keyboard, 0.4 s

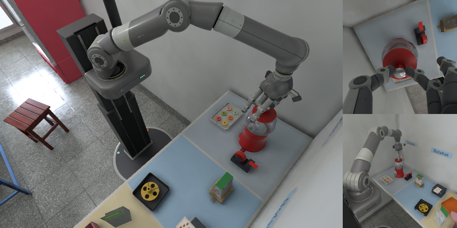R 355 703 550, 0 100 -1, -93 0 -37, 22, tips 0 -24 175, 30 94 176, 0 21 177, -30 95 176. Base. Camera 1012, -8 79 61, 100 10 0

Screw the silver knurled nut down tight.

> s1 e6 x15 thumb 0 -7 3 middle 0 10 5
